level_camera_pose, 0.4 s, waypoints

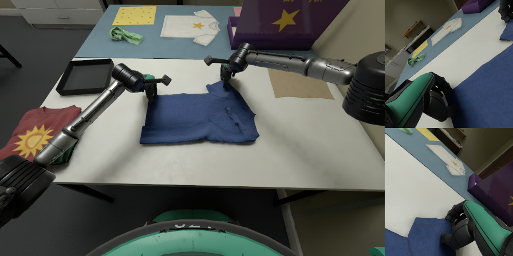R 140 497 565, 0 100 3, 0 -3 100, 32, tips 15 24 124, 21 70 125, 4 70 125, -13 71 121, -28 72 109. L -162 496 468, 1 100 3, 0 3 -100, 32, tips 15 -23 125, 21 -70 125, 4 -70 126, -12 -70 122, -28 -72 109. Base. Head 0 51. Camera 1297, 0 84 54, 100 0 0
R535624391500600503500497600032t500500500i500500500m500500500r500500500l500500500 L460624367501600503500503400032t500500500i500500500m500500500r500500500l500500500 B500500500 E500500

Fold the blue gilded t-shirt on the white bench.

R535626391 L460626367501600503500503400031 B501500500
